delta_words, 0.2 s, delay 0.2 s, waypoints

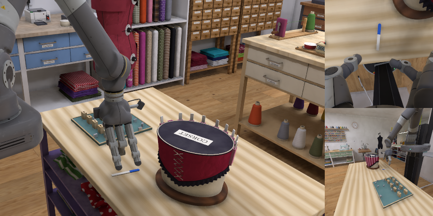R -130 632 1034, 1 100 -2, 43 -2 -90, 69, tips 0 -56 176, 30 123 158, 0 36 164, -30 122 159. Base. Camera 1520, 2 42 91, 100 -4 0

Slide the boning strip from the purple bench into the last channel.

R left 3 down 26 near 1 tipaway 1 cw 1 close 31t500518485i500502498m500487496r500502498 B500500500
